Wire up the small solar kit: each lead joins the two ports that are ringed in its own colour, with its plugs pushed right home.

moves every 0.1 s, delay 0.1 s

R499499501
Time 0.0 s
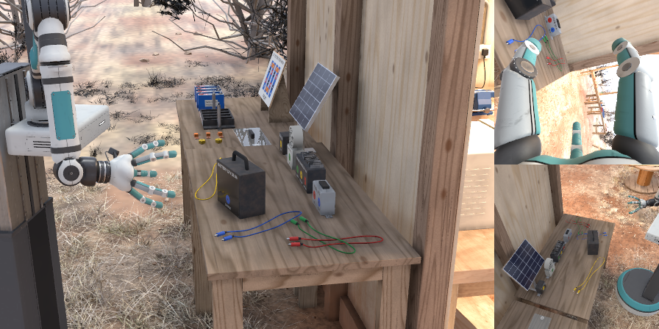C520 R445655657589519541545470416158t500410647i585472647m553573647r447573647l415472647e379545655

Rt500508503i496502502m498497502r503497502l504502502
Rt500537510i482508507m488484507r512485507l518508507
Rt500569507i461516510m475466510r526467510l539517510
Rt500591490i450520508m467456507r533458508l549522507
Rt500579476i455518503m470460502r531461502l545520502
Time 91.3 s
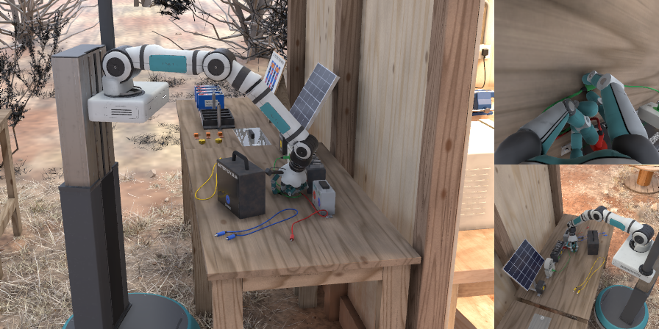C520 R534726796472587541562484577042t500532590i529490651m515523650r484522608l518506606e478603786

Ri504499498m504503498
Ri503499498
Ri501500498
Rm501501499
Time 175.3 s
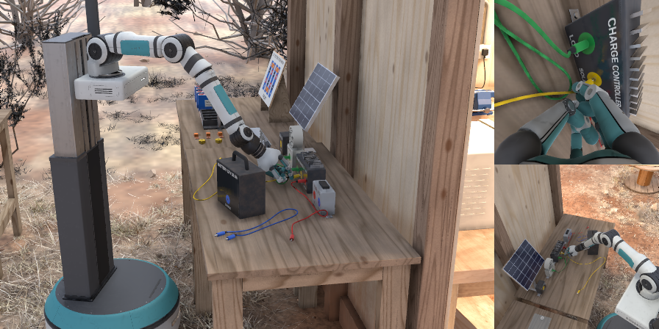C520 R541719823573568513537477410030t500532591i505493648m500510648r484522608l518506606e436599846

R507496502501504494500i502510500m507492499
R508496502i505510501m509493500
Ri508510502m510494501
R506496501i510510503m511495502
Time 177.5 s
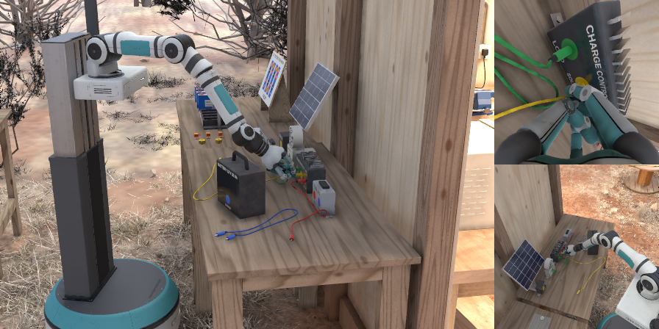C520 R545716824576564510531477408031t500532591i495488642m490506642r484522608l518506606e437600848

R516495504
hold
R515496504
hold
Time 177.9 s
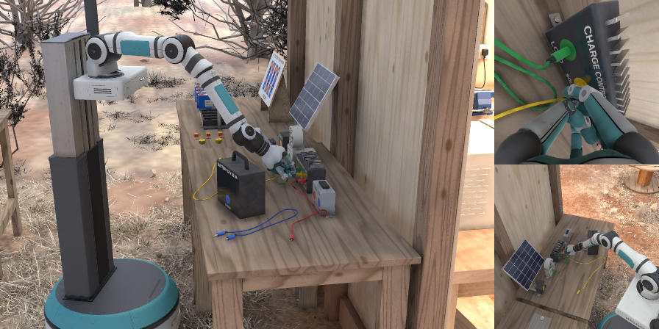C520 R546716824576564510531477408033t500532590i492488640m488506641r484522608l518506606e437600848

hold
R509497503
R505498503
R502499502
R499500502
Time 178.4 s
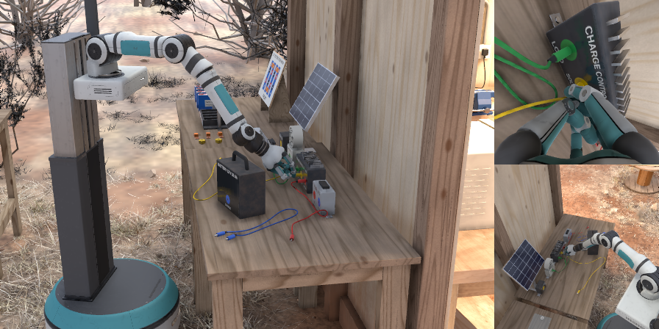C520 R545716824576564510531476408032t500532591i494489642m489507642r484522608l518506606e437600848

R497500501
R496500501i511511504m514495503
R495500501i506511501m510492500
R493500501i501510499m506490498
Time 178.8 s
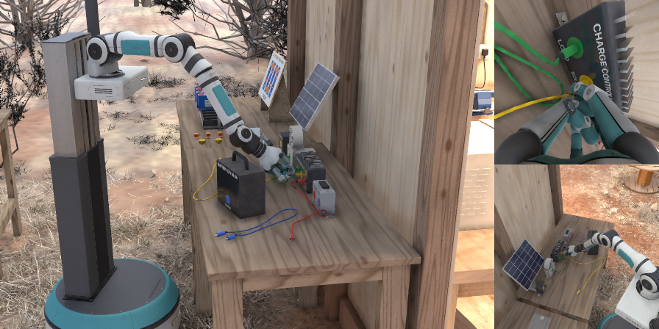C520 R543717824577563510531476408030t500532590i504492647m498510647r484522608l518506606e437599847

R491500500
R490500500i497507498m502489497
R491500500i495507497m502490496
hold
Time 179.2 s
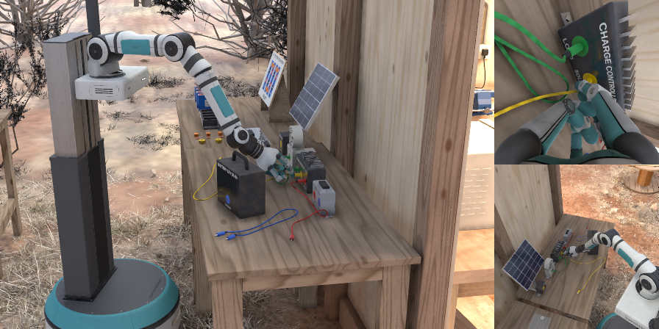C520 R540718824577563510532476408031t500532591i511495650m504511650r484522608l518506606e436597846

Ri492506496
Ri491507496m499491496
Ri506498501m505507501
Ri508497501
Ri508497501m506506501
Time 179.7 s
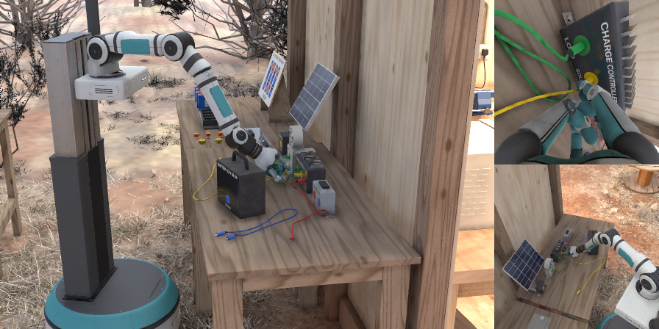C520 R539718823577562510532476408032t500532590i514495651m506511650r484522608l518506606e436597846

Ri508497500m506506500
Ri508498500m506506500
Ri508498500m505506500
Ri508498500m505507499
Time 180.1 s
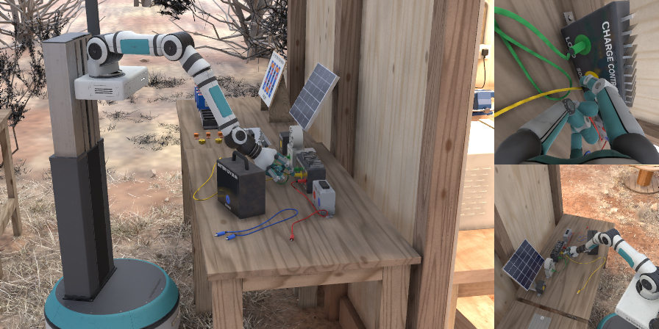C520 R539718823577563510532476408039t500532591i523492652m513519650r484522608l518506606e436597846

Ri508498499m505507499
Ri508498499m505507499
Ri508497499m504505498
Ri505498498m502502498
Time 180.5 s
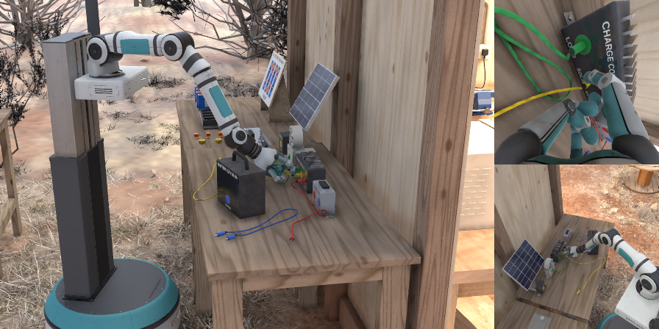C520 R539718823577563510532476408045t500532590i531490651m519526649r484522608l518506606e436597846

Ri502499498
Ri499500497m500500499
R498497501i497501497
R491486503498499502500
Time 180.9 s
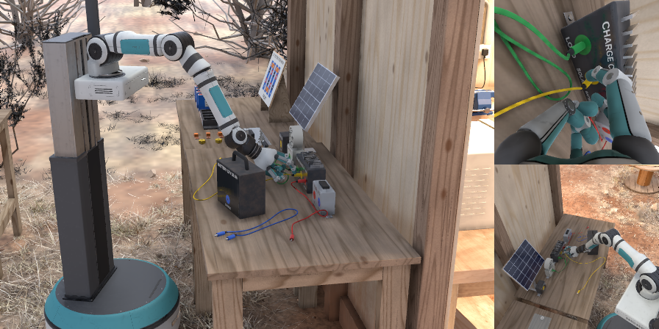C520 R539718823577563510532476408047t500532591i535488649m520528647r484522608l518506606e436597846

R482475509495496505500
R471473522489491511500
R461478536484487516500
R457484545482484517500
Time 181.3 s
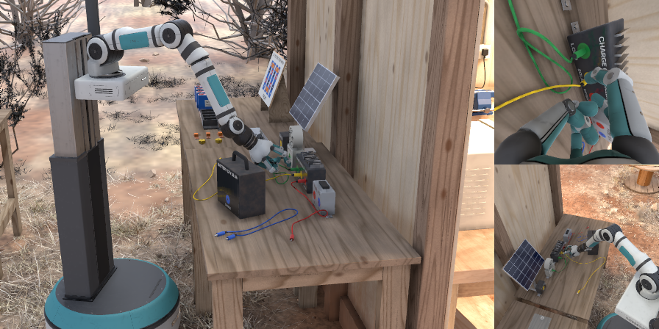C520 R531710828571569509539471413046t500532590i533489646m520528647r484522608l518506606e434583848

R455490548484482516500
R455495548488480513500
R455498547492479510500
R454501546496477508500
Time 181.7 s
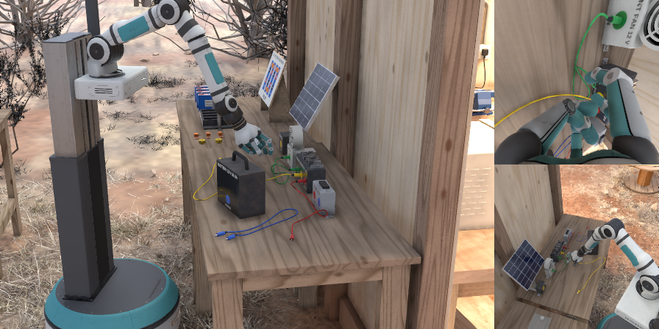C520 R512705847553585507566464434047t500532591i533489646m520528647r484522608l518506606e431564860

R454503546500475507500
R455506545504472506500
R456508544508469505500
R460509540511469505500
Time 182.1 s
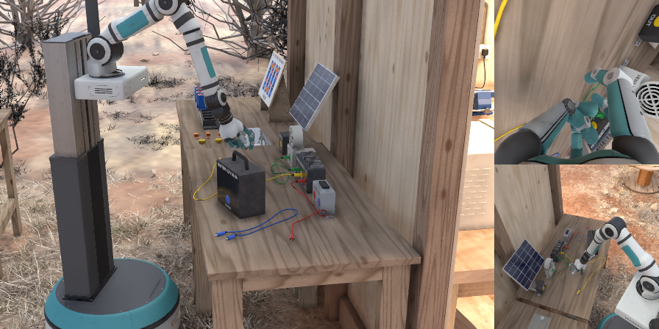C520 R493707867539589522588470464046t500532590i533489646m520528647r484522608l518506606e429558865

R463510536513471505500
R468511528513475504500
R473512521512480504500
R481515513509486503500
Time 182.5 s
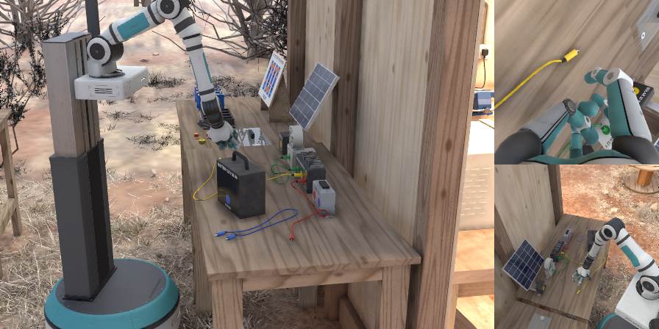C520 R477711883518585549598479499047t500532590i533489646m520528647r484522608l518506606e431562863

R489516507505492502500
R495510503
R498503501501499500500
R499499500
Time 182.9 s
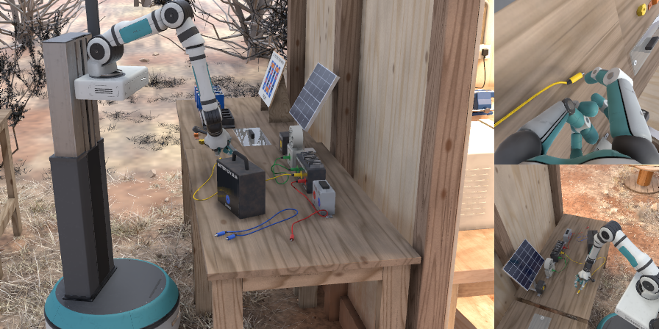C520 R471717887508581558598482512046t500532591i533489646m520528647r484522608l518506606e434570861

hold
hold
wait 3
R497507498
R495515496
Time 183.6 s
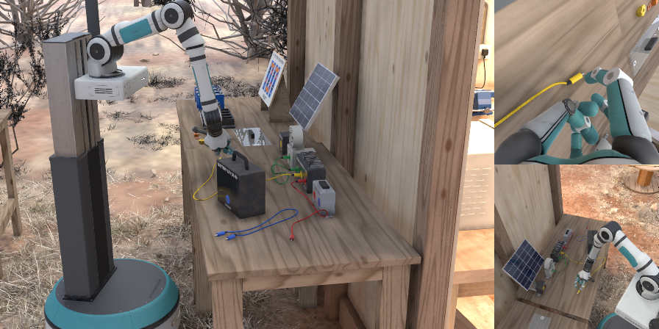C520 R471717887508581558598482512047t500532591i533489646m520528647r484522608l518506606e434570861

R495518496
R497517497
R498514499
R498510500
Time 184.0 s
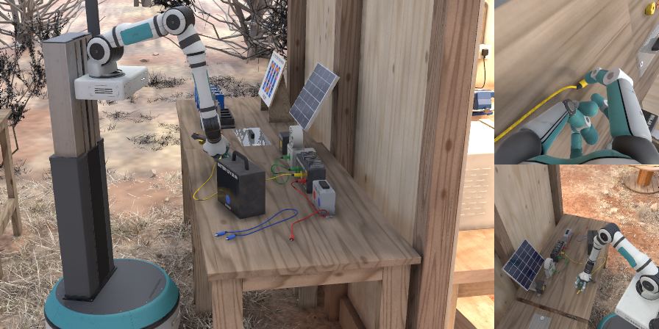C520 R470724886508581558598482512046t500532590i533489646m520528647r484522608l518506606e436576859

hold
hold
hold
hold
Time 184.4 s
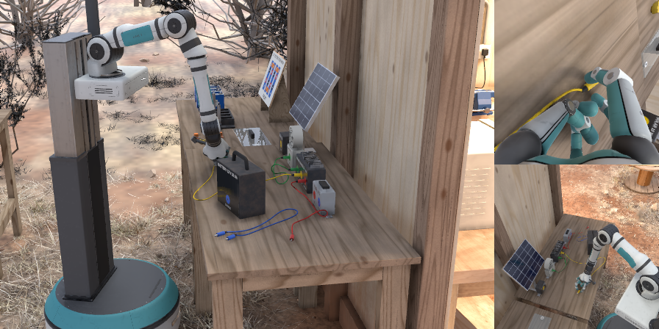C520 R470727886508581558598482512047t500532591i533489646m520528647r484522608l518506606e437578859

Ri492503501m495493501
hold
Ri492503501m495493501
Ri492503501m495493501
Ri492502500m495493500
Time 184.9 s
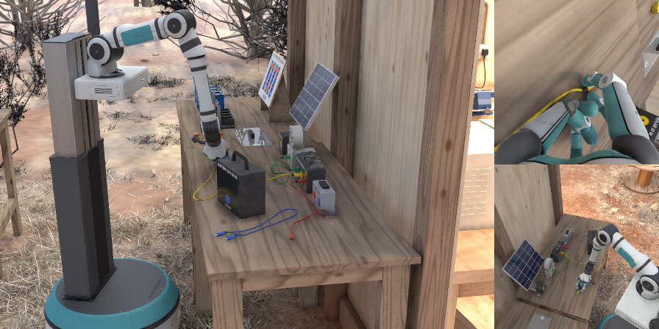C520 R470727886508581558598482512041t500532590i525492648m516522648r484522608l518506606e437578859

Ri492502500m495493500
Ri492503500m495492499
R499500499i491503499m494492498
Ri490503498m494491498
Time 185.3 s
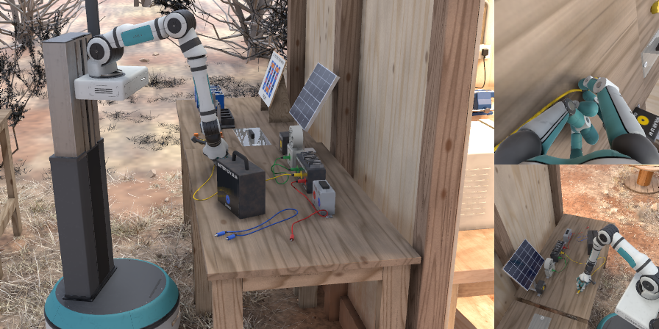C520 R470727886508581558598482512036t500532591i517494649m511515649r484522608l518506606e437578859

Ri489504496m493491497
R499501500499501500500i488504495m492490496
Rm492490495
Ri491505496m493491495
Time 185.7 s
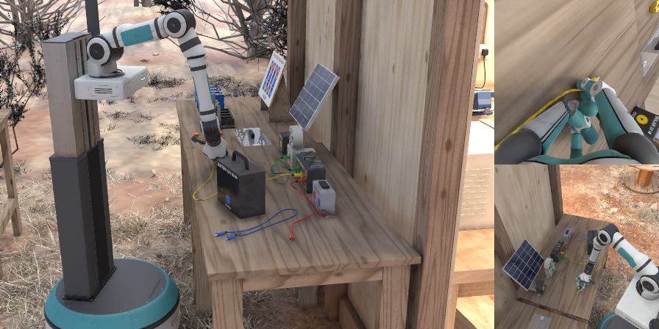C520 R470726886509581558598482511033t500532590i514494649m508512650r484522608l518506606e437578859

Ri492505496
hold
hold
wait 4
R501488501498502500500
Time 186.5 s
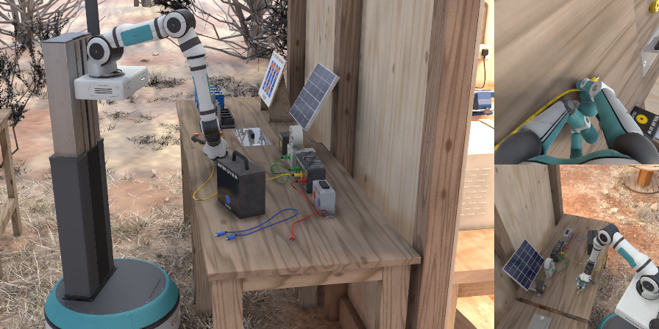C520 R470726886509581559598482511033t500532591i514494649m508512650r484522608l518506606e437578859

R505474504497507500500
R513468512494517500500
R520471518491526501500i496505498
R524478522491531502500i495505498m498493497
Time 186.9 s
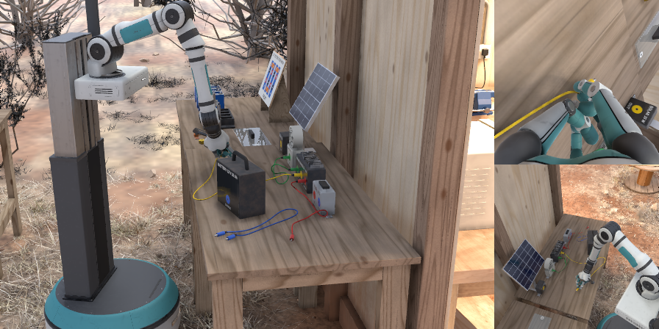C520 R472719887513582555598482503031t500532590i509493648m503511648r484522608l518506606e434568863

R525486523494533502500i494505497m497492497
R528491524498533502500i494505497
R532493527503533501500
R537499529509532500500
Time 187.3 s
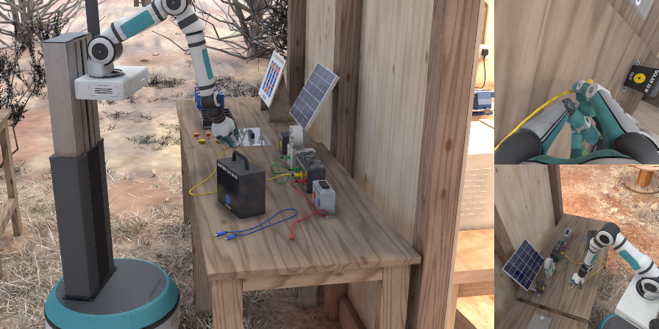C520 R485711898533588533588483455030t500532591i506492647m500509647r484522608l518506606e432559880

R539506530514530500500
R539511528519527501500
R536513525523524501500
R533512520521519500500
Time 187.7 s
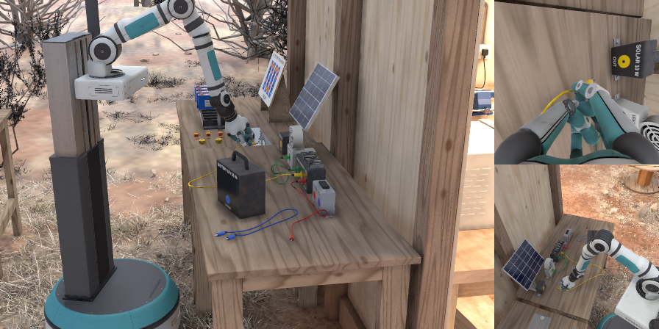C520 R502713911545584531559498419029t500532590i505492647m499509647r484522608l518506606e437566890

R531509515517513500500
R526506509511508500500
R520503504506504499500
R511500501
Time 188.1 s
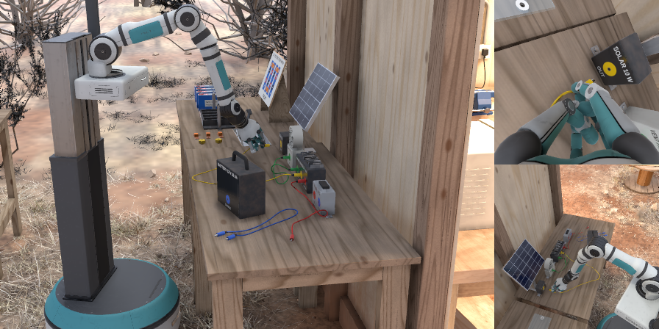C520 R516718919552575540540520411029t500532591i505492647m499509647r484522608l518506606e441577891

hold
R499499499
hold
hold
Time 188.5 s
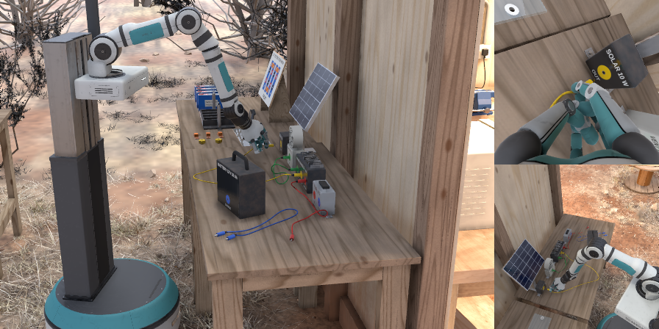C520 R519718920553574541540521411029t500532590i505492647m499509647r484522608l518506606e442579891

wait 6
R499499498
hold
hold
hold
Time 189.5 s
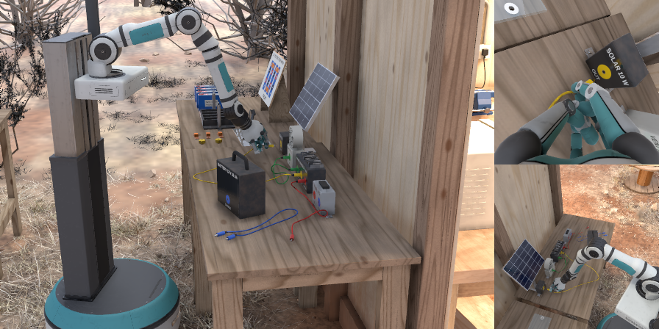C520 R519718919553574541540521411029t500532590i505492647m499509647r484522608l518506606e442579891

R503497500500499501500
R508495501
R510495501500499500500
R510497501500499500500
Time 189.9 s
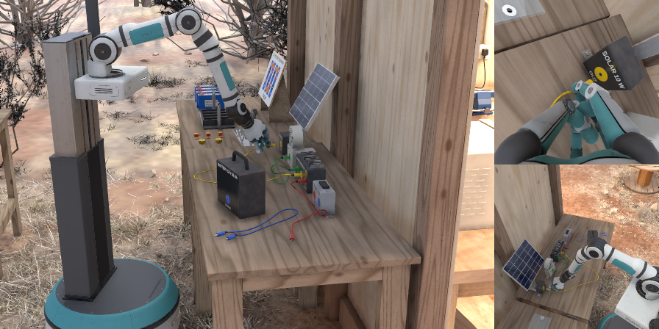C520 R521717920552575542540522411029t500532591i505492647m499509647r484522608l518506606e442579891

R507498501
R504498500
R503498500
R503498500
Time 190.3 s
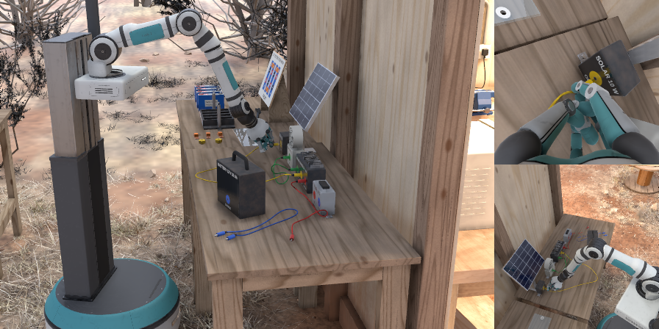C520 R524717921551575542541522411029t500532590i505492647m499509647r484522608l518506606e443580891

R504499500500501498500
R505499500501502496500
R505499501502505493500
R505499501502507490500i501507500m503495499
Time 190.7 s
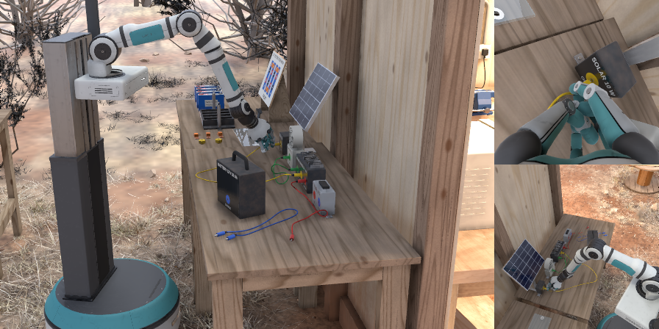C520 R526717921555572542540521411029t500532591i501491645m496508645r484522608l518506606e443582892

R506499501501507490500i503507501m505496500
R506498500501506491500i505507502m507497501
R506497500501504494500i507507503m508497502
Ri508507504m508498503
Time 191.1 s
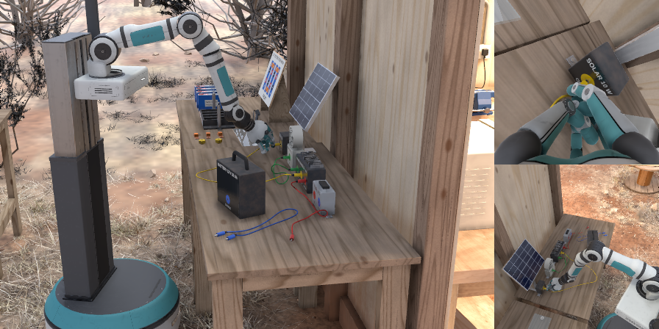C520 R527717921567564537534518408030t500532590i498490643m493508644r484522608l518506606e443584894

Ri510506504
hold
hold
R507497500
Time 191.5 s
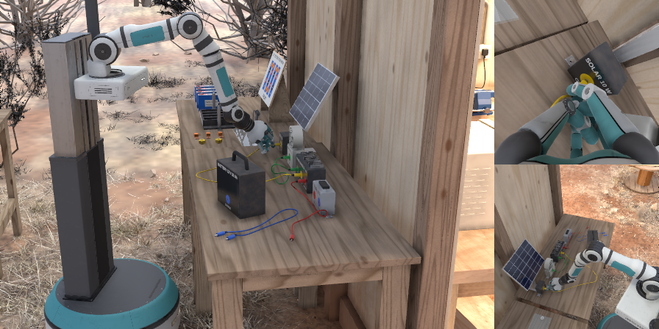C520 R528717921567564537534518408030t500532591i499489643m493507644r484522608l518506606e443584894

R509496501
R511495501
R512495501
Ri504506501m513501506
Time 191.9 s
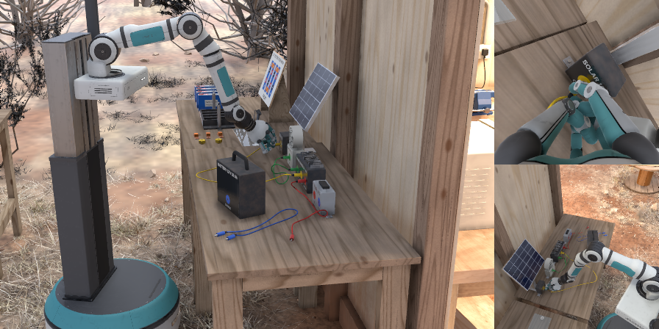C520 R529717921567564537534518408032t500532590i505490646m488505641r484522608l518506606e443585894

Ri500504500m510500504
Ri498501499m501497499
Ri496502499m496494497
Ri495502498m494493495
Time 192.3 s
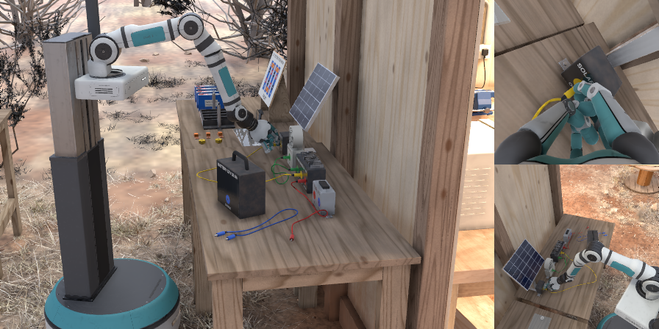C520 R532716921568563537533518408028t500532590i507495647m499507647r484522608l518506606e444585894

Ri494503497m494492495
R499499499i494503497m495491494
R498496498i492503496m496492495
R497493497i493503496m496492495
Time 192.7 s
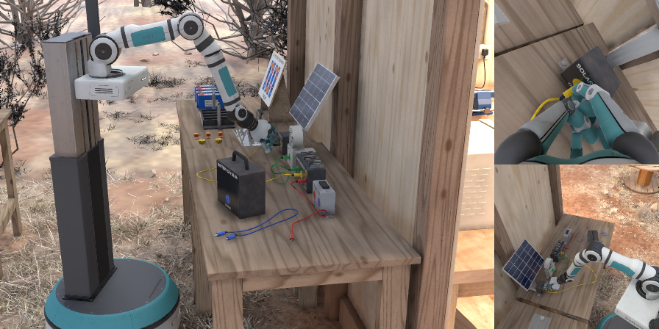C520 R532716921568563537534518408028t500532591i504495646m495505645r484522608l518506606e444585894

R497494497
hold
R496499498
R494499499
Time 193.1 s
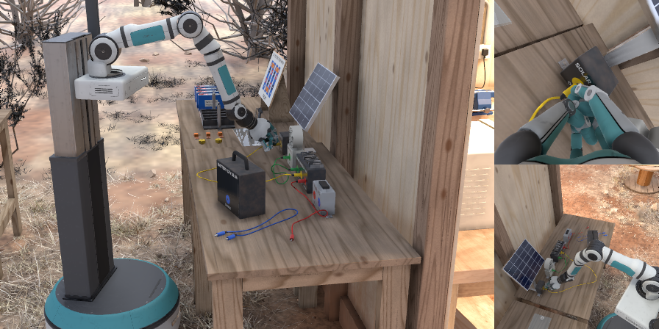C520 R531714921568563537534518408030t500532590i502495645m490501642r484522608l518506606e443583894

R493499499
R493499499
R494500499
hold
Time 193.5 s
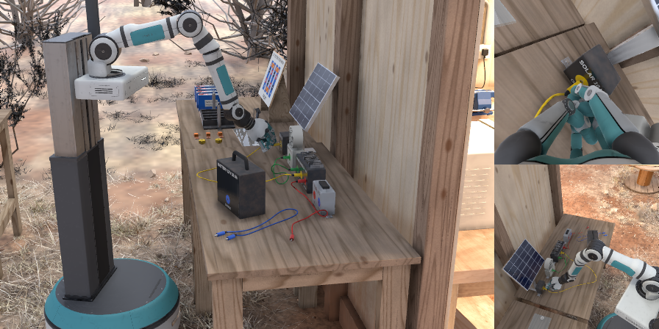C520 R528715920568563537534518408030t500532591i502495645m490500641r484522608l518506606e443582894

hold
hold
Ri509501502m511502503
hold
Ri509501501m511502503
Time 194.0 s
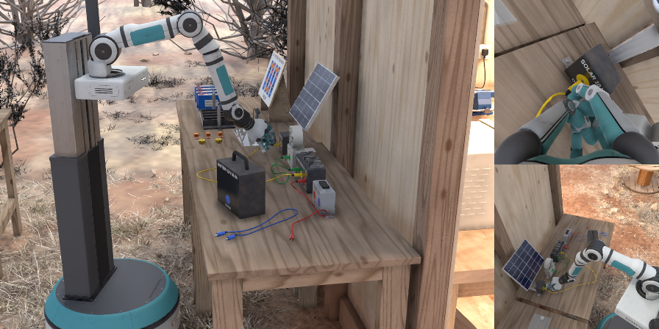C520 R528715920568563537534518408028t500532590i506496646m493500642r484522608l518506606e443582894

Ri508499501m508504502
Ri508498500m506505502
Ri508497500m506506501
Ri508497500m505507501
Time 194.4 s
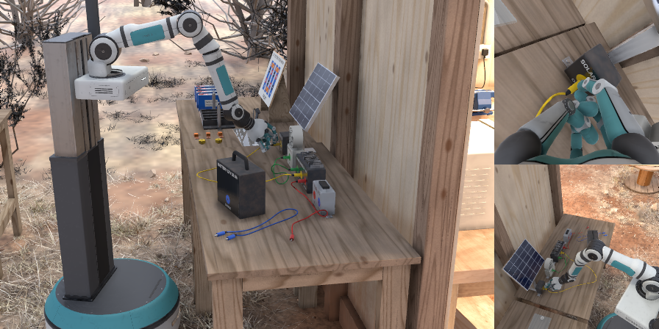C520 R528715920568563537534518408027t500532591i516495647m503504644r484522608l518506606e443582894

Ri508497500m505507501
Ri508497499m505507500
Ri508497499m505507500
Ri509497500m505507500
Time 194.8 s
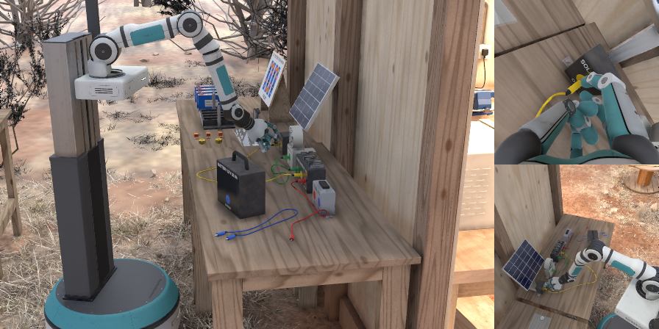C520 R528715920568563537534518408033t500532590i525492647m508512645r484522608l518506606e443582894

Rm506508501
R499497499500500501500m506509501
R498492495500497505500m507509502
R498487491499493510500m507509502
